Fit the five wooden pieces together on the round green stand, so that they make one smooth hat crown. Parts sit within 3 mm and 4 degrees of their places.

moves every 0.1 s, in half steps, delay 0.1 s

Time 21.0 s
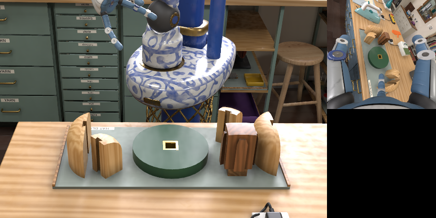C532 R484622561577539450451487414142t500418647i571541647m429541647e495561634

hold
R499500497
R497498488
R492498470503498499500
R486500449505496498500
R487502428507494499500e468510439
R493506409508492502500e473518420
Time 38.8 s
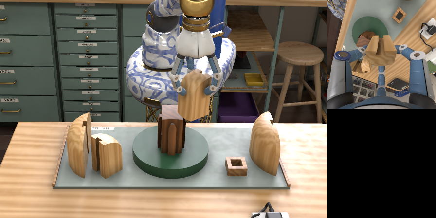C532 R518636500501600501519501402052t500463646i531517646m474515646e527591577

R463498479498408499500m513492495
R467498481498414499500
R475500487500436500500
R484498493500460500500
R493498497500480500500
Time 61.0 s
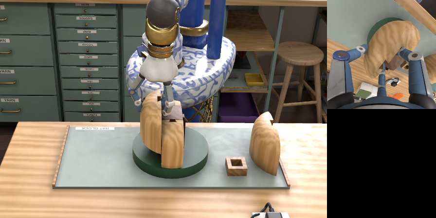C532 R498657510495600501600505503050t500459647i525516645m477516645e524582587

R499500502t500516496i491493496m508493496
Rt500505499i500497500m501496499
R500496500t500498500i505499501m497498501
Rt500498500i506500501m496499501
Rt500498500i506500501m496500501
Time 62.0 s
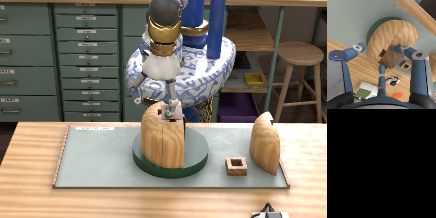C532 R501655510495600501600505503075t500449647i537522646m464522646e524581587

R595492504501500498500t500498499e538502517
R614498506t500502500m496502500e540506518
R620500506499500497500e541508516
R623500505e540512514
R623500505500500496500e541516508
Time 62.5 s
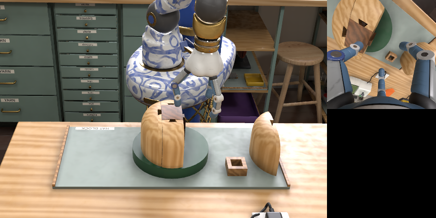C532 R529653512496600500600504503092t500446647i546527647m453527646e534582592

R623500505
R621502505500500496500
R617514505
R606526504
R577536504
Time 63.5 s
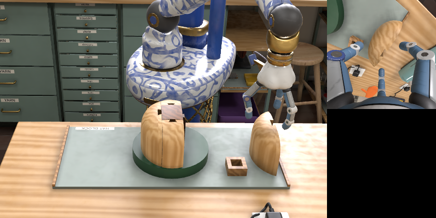C532 R571662513500600500600500503092t500446647i546527647m453527646e550593591

hold
hold
R498512499t500503500i498498500m503498500
R498526499499500502500t500505500i496497500m505497500
R498542499
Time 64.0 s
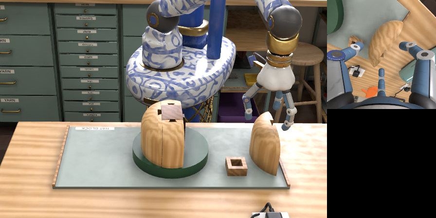C532 R571663513500600500600500503090t500447647i546526647m454527646e550594591

R498548499t500504500i495498500m504497500
R498542499t500505500i495498500m504497500
R500532500t500505500i496498500m504497500
R500518500t500505500i496497500m504498500
Rt500505500i496497500m504498500
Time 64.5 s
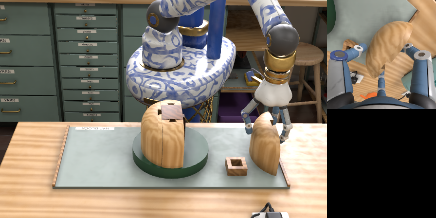C532 R570674513499600500600501503075t500455647i539523647m460523646e552596590

Rt500505500i496497500m504498500
Rt500505500i499500500m504498500
Rt500506500i501500500m504497500
Rt500502500m504497500
Rt500500499m504497500
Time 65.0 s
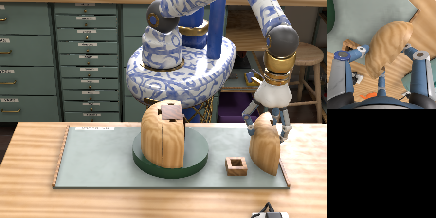C532 R570674513499600500600501503066t500461647i537522647m464521647e552596590

hold
Rt500505499i496498499
Rt500511498i488493498m509494498
Rt500517496i481489495m516490495
Rt500518495i482487494m518488493
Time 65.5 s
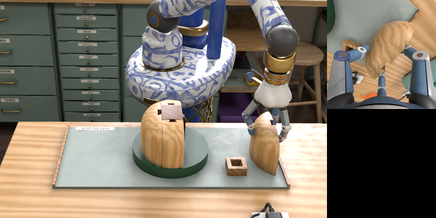C532 R570674513499600500600501503060t500463646i533521646m469520646e552596590

Rt500520495i486487495m515486494
Rt500521494i492487497m510486496
R500496500t500519494i494487497m507486496
R500478500t500519494i494486497m506485496
R497454501500502500500
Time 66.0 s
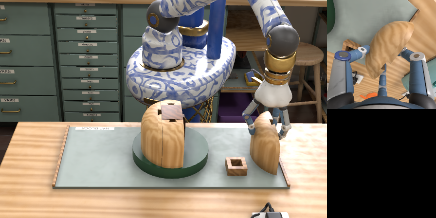C532 R570674513499600500600501503051t500463647i526520645m476519645e552596590

R493422501500512500500i495485497m506484496
R485398500500526500500e486480507
R470388499500550500500i496485496m505484496e484480506
R456392500500574500500
R445400499501590503500i497485496m503485496
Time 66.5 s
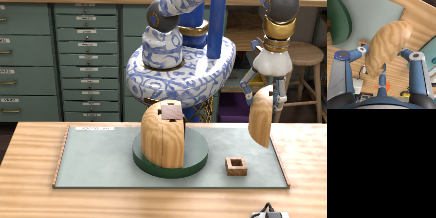C532 R566650513499600499597501475051t500461647i526518645m476518645e548591592

R444414498502596501500
R444446498502598501500i499486497m503485497
R441478499502600501500e493498497
R442494498502600501500m502485497e499502497
R442498498502598501500e497500497
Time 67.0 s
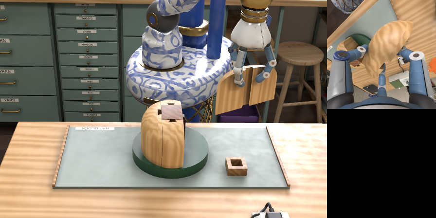C532 R550635512499600501539501408051t500461647i526517645m475517645e543588591

R441498499502598501500e495500496
R441500499502598501500e496502494
R442500498502598501500e494502493
R442498498502598501500e495502491
R441498499503598499500e495504491
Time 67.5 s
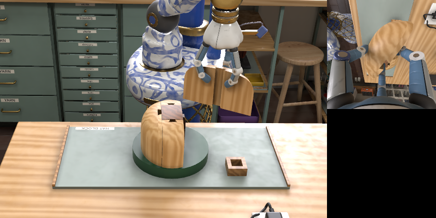C532 R534635512501600502449502414051t500461647i526517645m475517645e542588590

R443498500503596499500e495504491
R444498498500594500500e495506491
R448498498500588500500e497508492
R461498500500566500500
R476498500500542500500
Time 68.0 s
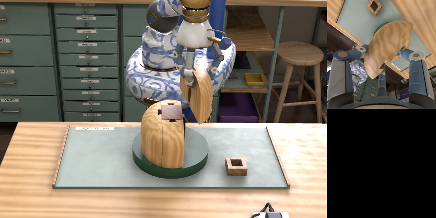C532 R520635511504600500402504482051t500461647i526517645m475517645e540590587

R488498501500520500500
hold
hold
R500498500500500500500
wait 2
R502504501
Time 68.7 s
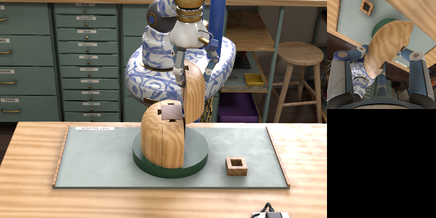C532 R517635511504600500400504496051t500461647i526517645m475517645e540590586

R503512499501502503500
R501516498t500522493i500486498
R500514500
R499516502
R500520500
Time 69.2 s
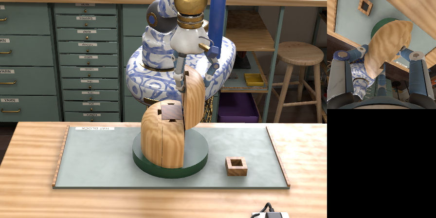C532 R518639511503600500400503497051t500460647i527517645m475517645e541591586

R500522500t500522494i488492495m512491495
R497522501
R497524501
R500528500
R499534502i493489496m508488495e516514499
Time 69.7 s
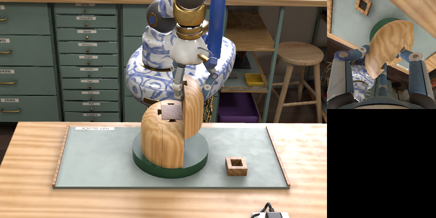C532 R518646511503600500400503497048t500462647i523519644m479519645e543592586

R498538504
R499536502
R499528502m506487496
R499518502
R499510502
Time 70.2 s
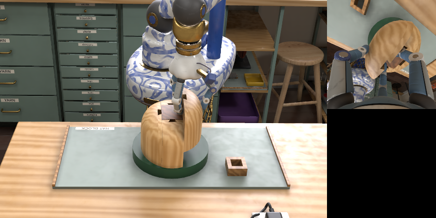C532 R518656511503600500400503497047t500462647i522519644m479519644e546595586

Ri494488497
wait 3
Ri495487496m505486496
R497496501
hold
hold
Rt500516496i496491498m506493497
R500496500t500505499i499497499m501496499
Rt500499500i501500500m499500500
Rt500499500i501500500m498500500
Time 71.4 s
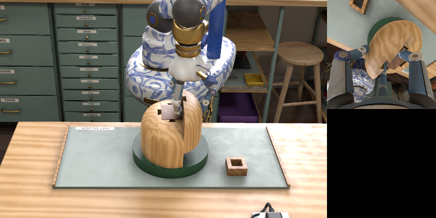C532 R517656511503600500400503497048t500461647i523518644m479519644e547596586

Rt500499500i502501500m498501500
R500496500t500496500i507503501m493503501
R499482502t500491500i513505502m486505502
R498464504t500487499i518507502m481507502
R500446509t500488499i517506501m482506501
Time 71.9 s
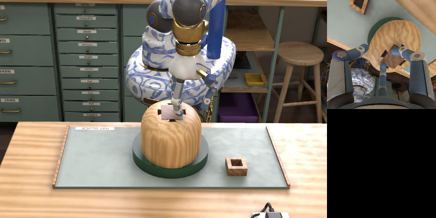C532 R517654512503600500400503497060t500456647i529521645m472521645e546595586

R500436515t500494499m488504500
R498432523499500502500m493502500e495478520
R496436529i503501500
R497446531500500504500
R497456531
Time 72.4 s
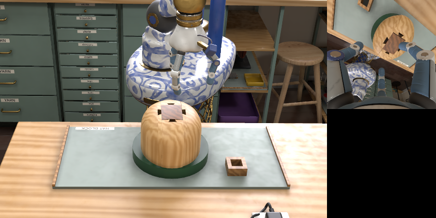C532 R517638516502600499400502497091t500446646i546526646m454527646e544589591

R496468527501500503500
R497480521
R499492513
hold
hold
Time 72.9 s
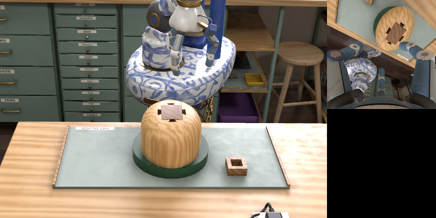C532 R516631523500600499400500497091t500446646i546527647m454527646e544585597

hold
hold
hold
hold
hold
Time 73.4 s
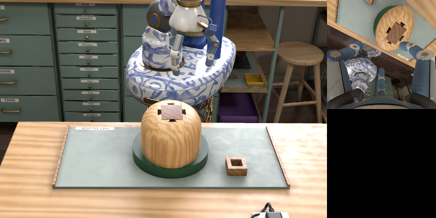C532 R516631523500600500400500497091t500446646i546527647m454527646e544585597

hold
hold
hold
hold
hold
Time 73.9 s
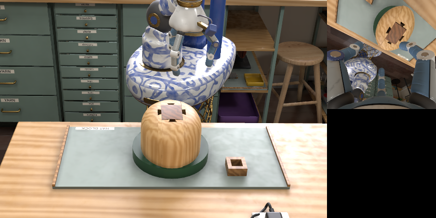C532 R516631523500600500400500497091t500446646i546527647m454527646e544585597

done
